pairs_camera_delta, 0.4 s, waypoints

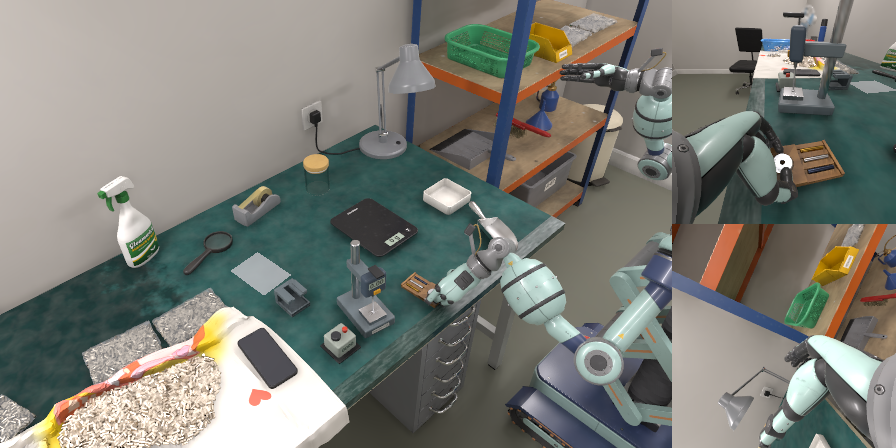R 668 -424 1524, -100 4 -6, -7 -43 90, 96, tips 15 -12 123, 21 106 124, 4 106 125, -13 107 122. L 248 180 1407, -37 39 85, 64 -56 53, 14, tips 17 -26 107, 17 -65 108, 6 -45 63, -10 -42 56. Camera 1072, -4 -76 -65

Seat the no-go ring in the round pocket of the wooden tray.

R: position x=-1 y=-1 z=+0 | L: position x=+0 y=-2 z=-1 rotation rx=-0.1 ry=+0.0 rz=-0.3 grip=-14 thumb thumb_x=+0 thumb_y=-4 thumb_z=-3 index index_x=+1 index_y=+7 index_z=-3 middle middle_x=+0 middle_y=+0 middle_z=+0 ring ring_x=+0 ring_y=+0 ring_z=+0
